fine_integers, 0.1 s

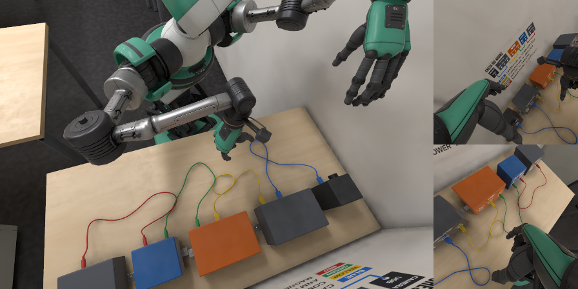R 488 -171 959, 28 46 -85, -22 -83 -52, 54, tips 15 0 124, 15 94 126, 6 44 74, -10 39 67, -21 38 61. L 595 -11 1219, 4 -7 -100, -61 78 -8, 96, tips 15 12 123, 21 -106 124, 4 -106 125, -13 -107 122, -28 -104 102. Base. Camera 581 -434 1516, -25 36 -90, 75 66 6
48755,-17122,95947,-25778,3947,-2883,5421,1501,-47,12444,1525,9387,12582,619,4362,7416,-1010,3929,6659,-2106,3791,6070,59504,-1106,121871,-10178,29531,-1222,9600,1505,1200,12308,2110,-10567,12423,400,-10621,12530,-1254,-10690,12154,-2815,-10437,10222,0,0,0

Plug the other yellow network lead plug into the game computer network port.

46039,-16645,98277,-27731,2501,-2695,5437,1509,-48,12445,1520,9401,12580,624,4381,7382,-1007,4022,6561,-2084,3866,5994,59472,-1116,121961,-10171,29521,-1238,9600,1505,1200,12308,2110,-10567,12423,400,-10620,12530,-1254,-10690,12154,-2815,-10437,10222,-1,-1,1
